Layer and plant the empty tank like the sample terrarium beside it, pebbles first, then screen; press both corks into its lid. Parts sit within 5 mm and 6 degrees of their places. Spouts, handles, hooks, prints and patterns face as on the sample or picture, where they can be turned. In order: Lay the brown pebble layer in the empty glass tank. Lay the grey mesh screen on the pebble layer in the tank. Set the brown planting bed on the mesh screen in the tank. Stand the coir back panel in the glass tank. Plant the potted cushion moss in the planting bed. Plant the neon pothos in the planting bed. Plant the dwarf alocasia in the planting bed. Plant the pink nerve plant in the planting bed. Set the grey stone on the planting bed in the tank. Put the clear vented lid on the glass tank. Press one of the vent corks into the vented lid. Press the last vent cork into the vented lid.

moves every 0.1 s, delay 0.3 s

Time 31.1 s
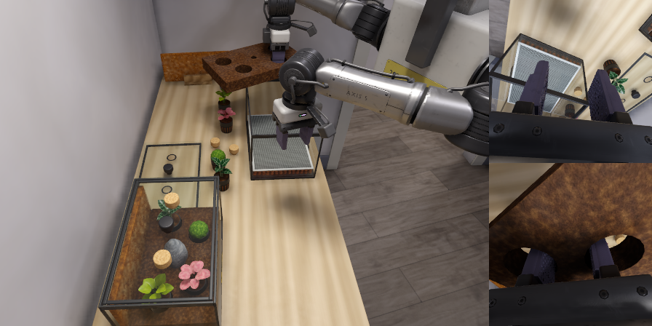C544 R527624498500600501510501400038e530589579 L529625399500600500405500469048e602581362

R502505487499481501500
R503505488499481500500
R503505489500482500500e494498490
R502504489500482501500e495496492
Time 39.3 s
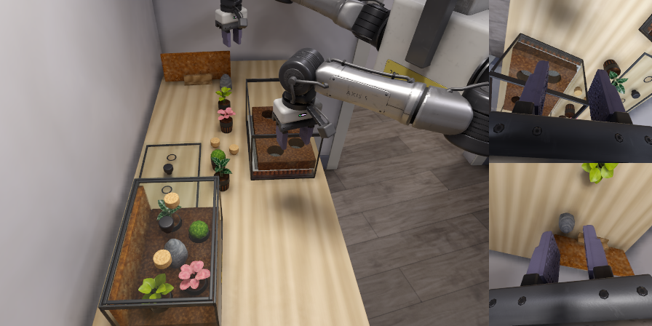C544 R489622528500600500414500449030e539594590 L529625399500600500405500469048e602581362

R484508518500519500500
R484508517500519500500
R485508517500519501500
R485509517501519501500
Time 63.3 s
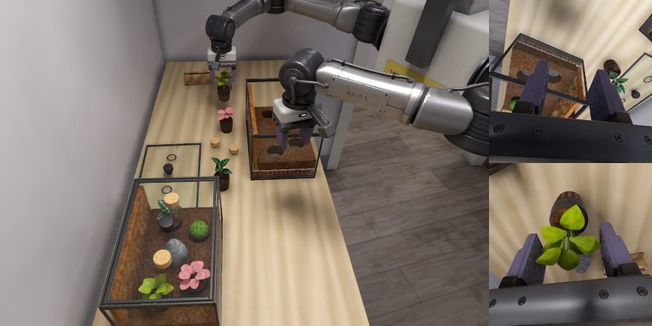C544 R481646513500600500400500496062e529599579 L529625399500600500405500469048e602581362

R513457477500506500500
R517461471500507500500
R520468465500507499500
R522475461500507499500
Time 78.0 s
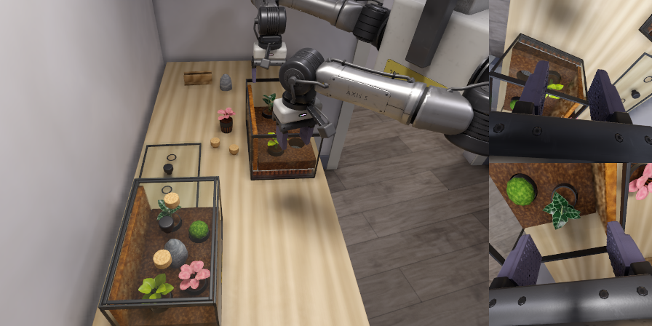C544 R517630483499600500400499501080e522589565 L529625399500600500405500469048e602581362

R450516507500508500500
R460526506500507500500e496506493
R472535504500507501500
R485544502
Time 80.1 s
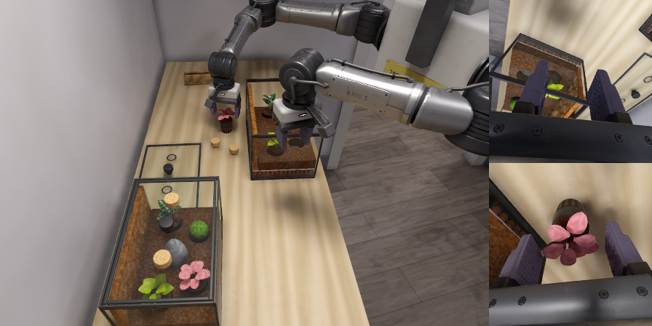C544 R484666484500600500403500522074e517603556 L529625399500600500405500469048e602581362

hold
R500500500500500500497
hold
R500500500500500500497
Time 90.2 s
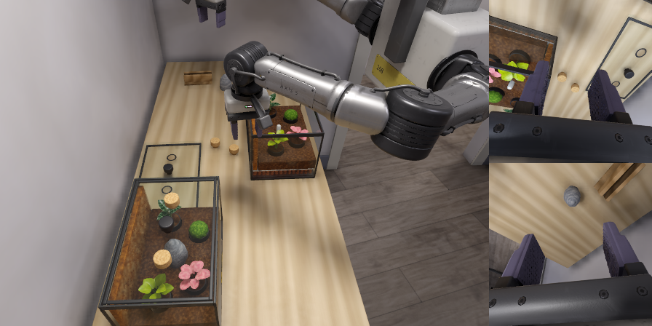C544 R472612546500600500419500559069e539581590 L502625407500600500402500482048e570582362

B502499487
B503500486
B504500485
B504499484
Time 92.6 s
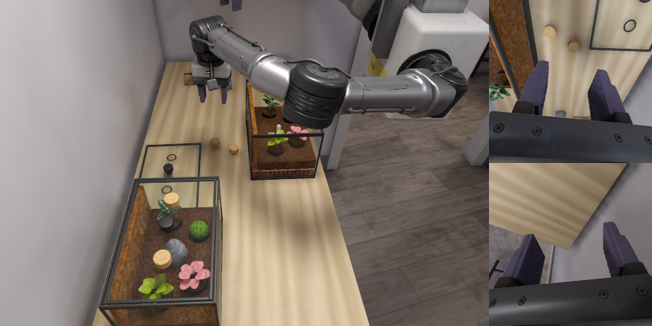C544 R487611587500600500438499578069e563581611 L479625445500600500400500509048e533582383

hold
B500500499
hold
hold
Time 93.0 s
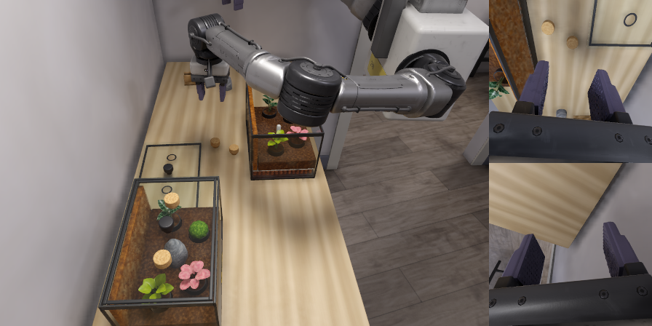C544 R489612589500600500439500579069e565581613 L478625447500600500401500511048e530582385

hold
hold
hold
hold
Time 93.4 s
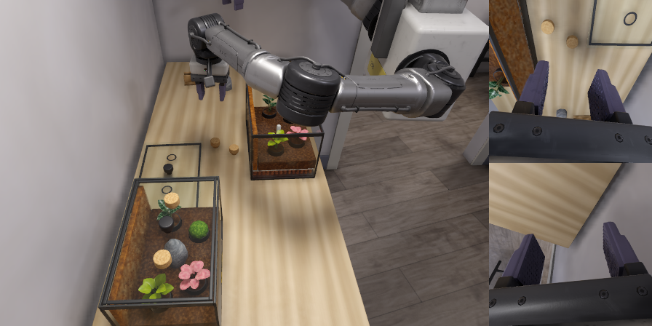C544 R489612589500600500439500579069e566581613 L478625447500600500401500511048e530582385

hold
hold
hold
hold
hold
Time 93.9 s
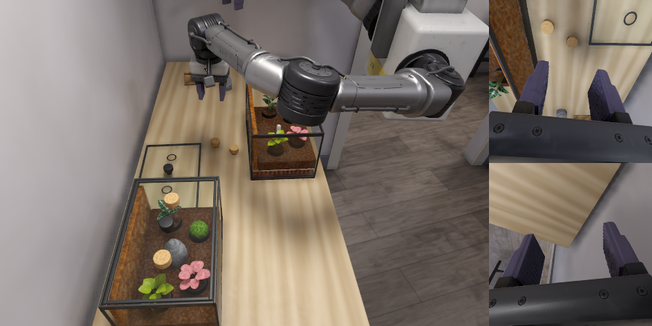C544 R489612589500600500439500580069e566581613 L478625448500600500401500511048e530582385

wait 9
L499500497500505500500
L498500492500510500500
L496500487500514500500
L495500484500516500500
L494500480500518500500
R500502499 L493501477500518500500
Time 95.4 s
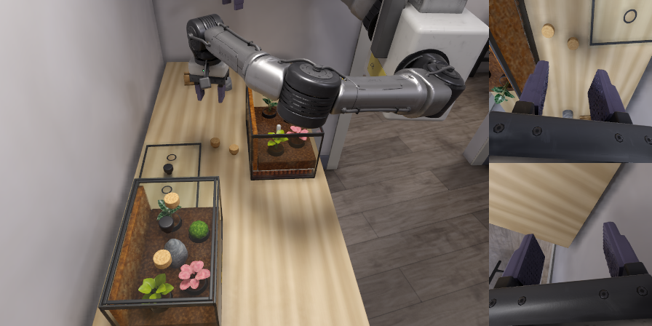C544 R489612589500600500439500579069e566581613 L477625445500600500402500521048e531582384

R499510493500498500500 L492501475500518500500
R497521487500497500500 L491500473500518500500e506500489
R495533479500496500500 L491499471500518500500
R494542473500496500500 L491499470500519500500
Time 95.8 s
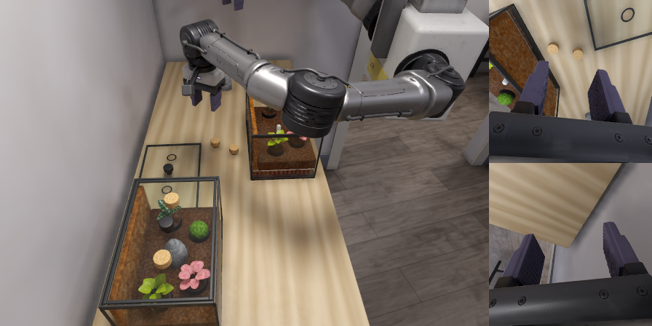C544 R489613588500600500438500579069e565582613 L474625435500600500413500550048e533585378

R494546471500496500500 L491501471499519500500
R494546472500497500500e486515492 L491500473500518500500
R493546472499497500500e485513490 L491500474500518500500
R493545472499496500500 L492500475500518501500
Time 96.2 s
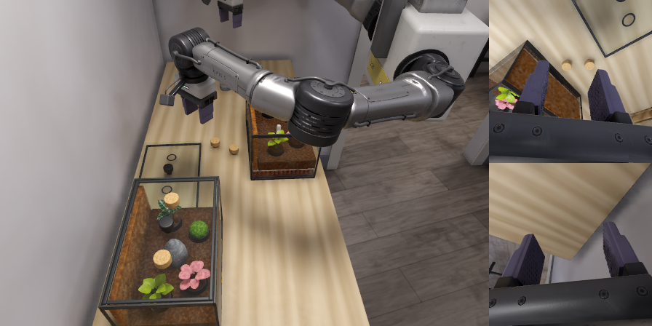C544 R486628579500600501435499576069e562586611 L471625423500600500428500570048e535586374

R494545471500496500500 L494500479500518501500
R494544472500496500500 L495500482500518500500
R495536478500496500500 L495501486499515500500
R496526484500497500500 L496501490499510500500
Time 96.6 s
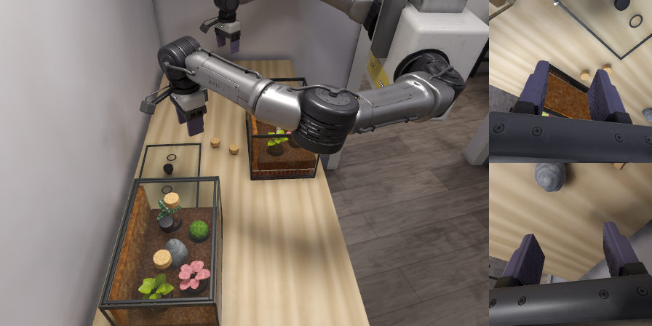C544 R484648566500600500430500572069e555593607 L467625412500600501450499587048e537587371

R498513492 L498500496500505500500
R500504498
hold
hold
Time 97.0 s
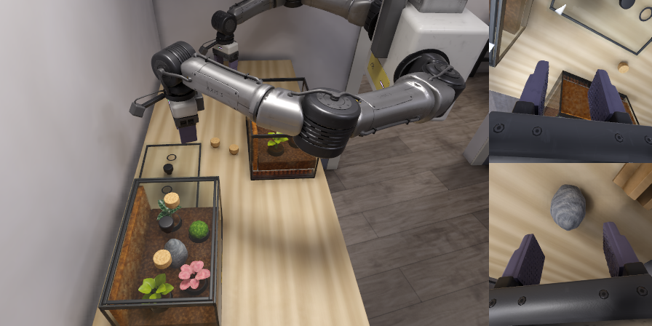C544 R482663557500600500427500568069e549601601 L465625407500600500468500595048e537588370

R498511498e496502496
R496524496500500500495e495508494
R497533497e494514493 L500500499
R500536499
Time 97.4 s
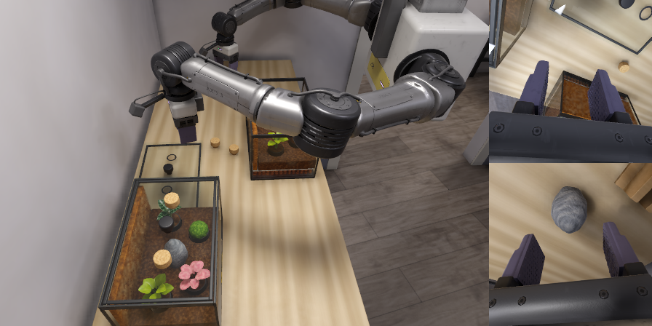C544 R482663557500600500427500568069e549601601 L465625407500600500468500595048e537588370

R500529500
R500521500500500501495
R500510500
hold
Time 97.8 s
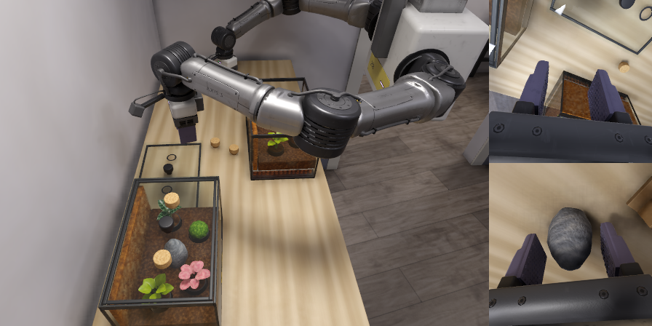C544 R481678556500600500427500568064e547607598 L465625407500600500468500595048e537588369

R500500501
R500500501500500500495
hold
R500500500500500500495
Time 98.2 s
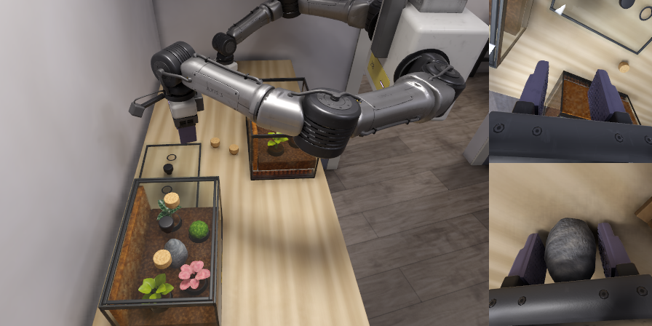C544 R481681556499600500427499568059e546610598 L465625407500600500468500595048e537588369

hold
R500500500500500500495
hold
R500498500
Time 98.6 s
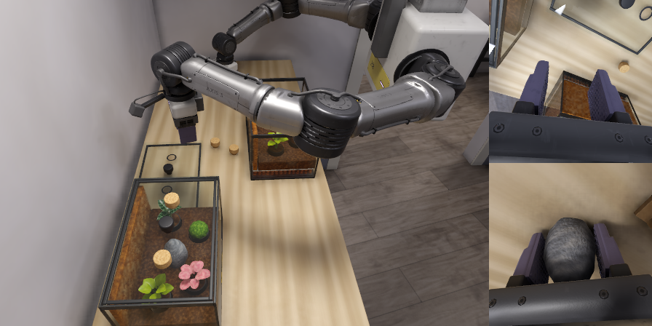C544 R481682556499600500427499568051e546610598 L465625407500600500468500595048e537588369

R500488500
R500474499500499500500
R501461496500498500500e502480504
R503453492500496500500e501475502
R507451485500492500500e501477501
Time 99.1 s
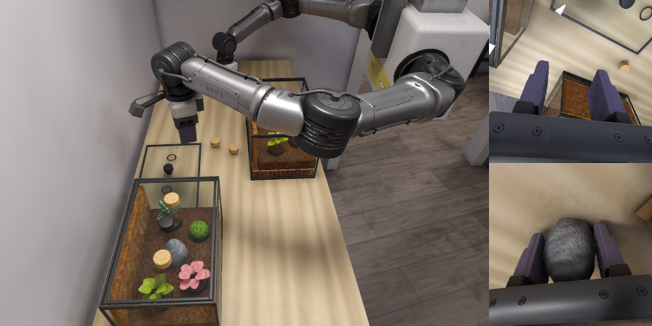C544 R481680556500600500427500568051e547609598 L465625407500600500468500595048e537588369

R510454479500489499500e501478499
R514460472500488499500e499480496
R516462467500488500500e497480493
R518467464500488500500
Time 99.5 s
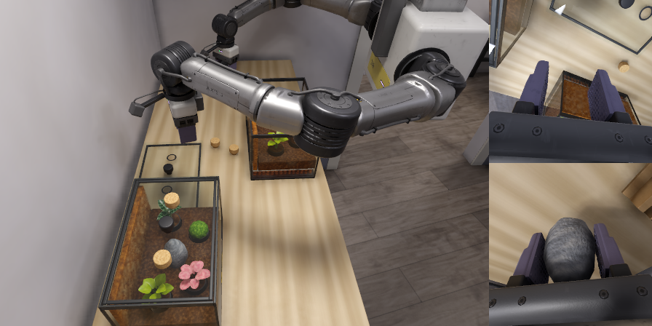C544 R482661552499600500422499563051e548599600 L465625407500600500468500595048e537588369

R519471461500488499500
R520475459499488499500
R520478457499488500500
R521481457500489500500e489486480
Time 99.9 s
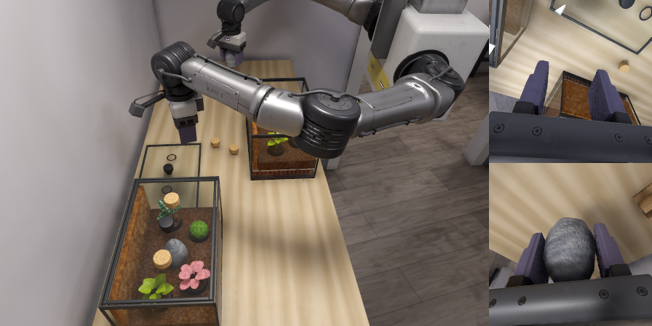C544 R490644539499600500412499548051e547591597 L465625407500600500468500595048e537588370

R521483456500489500500e488485477
R522485455500489500500e488487475
R522488455500489500500e487490472
R522490455500489500500e487491470
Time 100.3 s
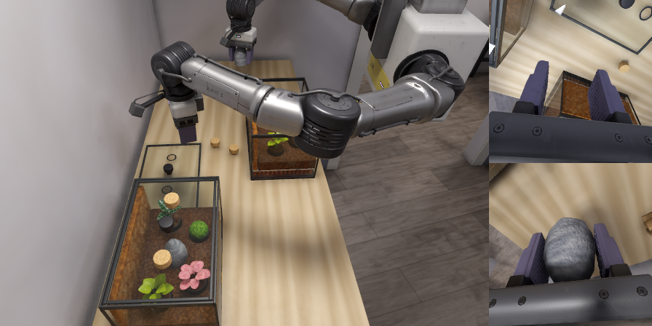C544 R499634520500600500405500531051e542585589 L465625407500600500468500595048e537588370

R522491454500489500500e487492467
R522493454499488500500e488493465
R523495454499488499500e489494463
R523498454500487499500e490495461
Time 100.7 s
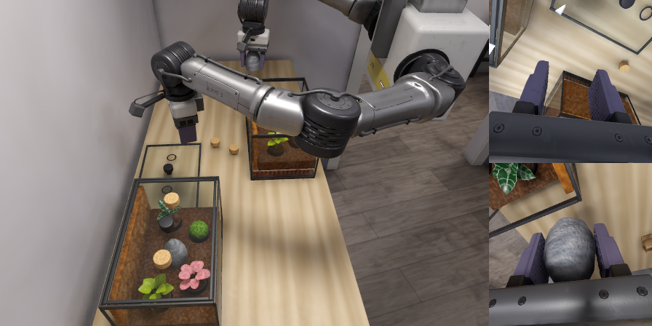C544 R510629498499600500401499512051e535580573 L465625407500600500468500595048e537588369

R523500454500486500500
R522504455500484500500
R520508459500484500500
R514512470499488500500
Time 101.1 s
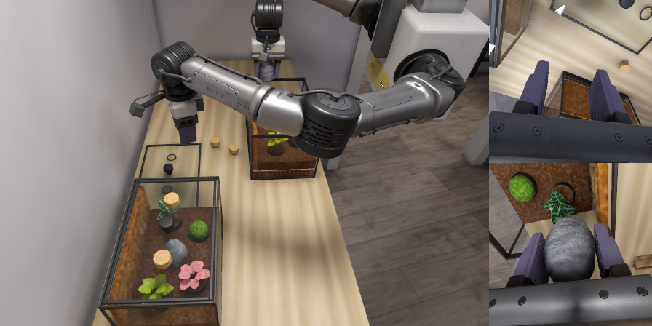C544 R519627480500600500400500495051e532578560 L465625407500600500468500595048e537588370

R509514482499492500500
R504510493
R501503498
hold
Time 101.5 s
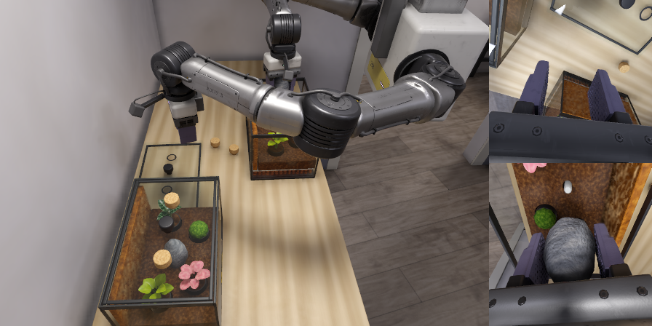C544 R528631462500600500404500472051e528581543 L465625406500600500468500595048e537588370

L500500500
R499501500
R499511500
R499524500
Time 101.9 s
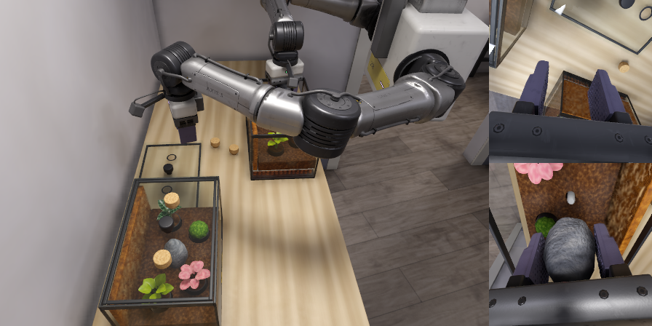C544 R529633460500600500404500471051e528582542 L465625407500600500468500595048e537588369

R499535500e496518498
R500541500e496520498
R500538500e497519497
R500532500e498517496
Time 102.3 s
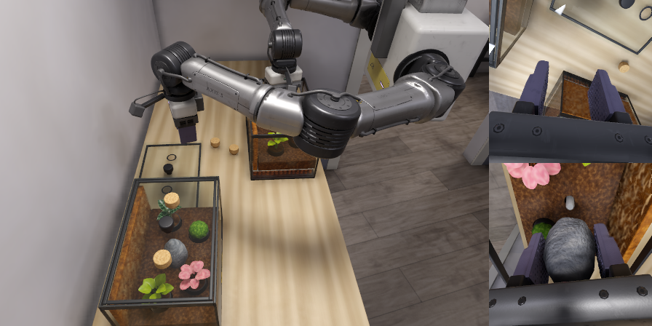C544 R528641460500600500404500471051e527585542 L465625407500600500468500595048e537588369

R500524500
R500518500
R499515500
R500512500
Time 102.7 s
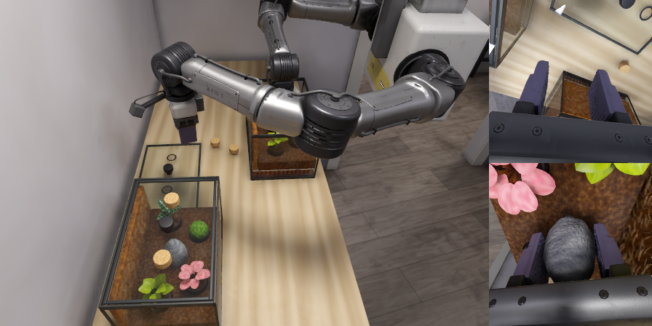C544 R528657460500600500404500471051e526593541 L465625407500600500468500595048e537588369

R500507500
R501504500500500500511
hold
hold
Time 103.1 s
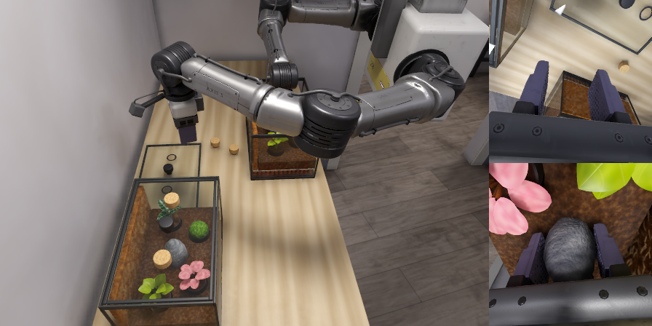C544 R528663460500600500404500471051e525598540 L465625407500600500468500595048e537588369

hold
hold
hold
R499486501
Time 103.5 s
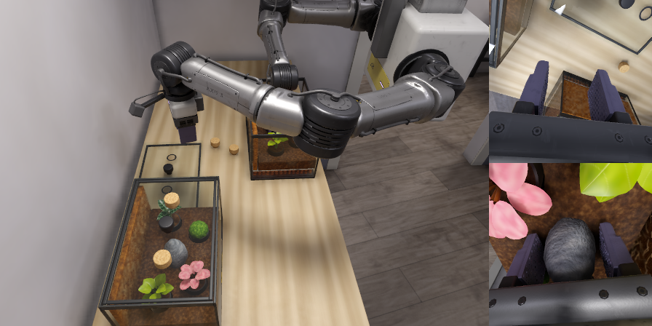C544 R528664460500600500404500471062e525598540 L465625407500600500468500595048e537588369

R500470501500500500532
R500458500
R499452501e504471505
R497452509e505471512
R494457520e506476521
